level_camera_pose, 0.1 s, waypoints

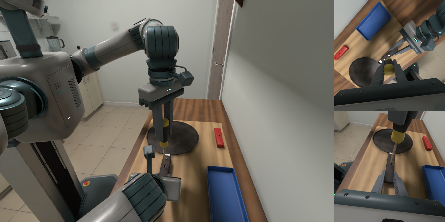R -24 456 346, 10 71 70, 99 0 -15, 29. L -15 297 386, 0 100 0, -67 0 -74, 29. Base. Camera 505, -1 49 87, 100 2 0
R494614337510571570599500485029 L496574346500600500433500426029 B500500500

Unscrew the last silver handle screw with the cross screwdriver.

R494614336510572569599500485000 L496575347500600500528500404000
